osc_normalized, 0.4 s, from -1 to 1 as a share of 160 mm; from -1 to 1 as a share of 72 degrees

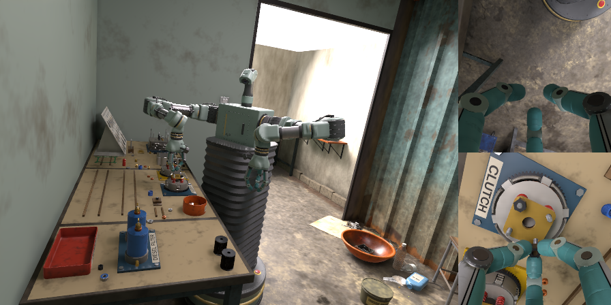R 443 -103 110, 0 0 -100, 77 -64 0, 8, tips 0 -12 146, 11 6 146, -10 5 146. L 352 312 127, 0 0 -100, -95 -32 0, 24, tips 0 20 147, 17 -10 147, -17 -10 147. Base. Camera 1381 847 550, -80 -55 -24, -58 80 13

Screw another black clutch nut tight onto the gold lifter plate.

[0.004, -0.001, -0.011, -0.004, 0.003, 0.001, 1.00, 0.000, 0.000, 0.000, 0.000, 0.000, 0.000, 0.000, 0.000, 0.000, 0.000, 0.000, 0.000, 0.000, 0.000, 0.000, 0.66, 0.000, 0.000, 0.000, 0.000, 0.000, 0.000, 0.000, 0.000, 0.000, 0.000, 0.000, 0.000]
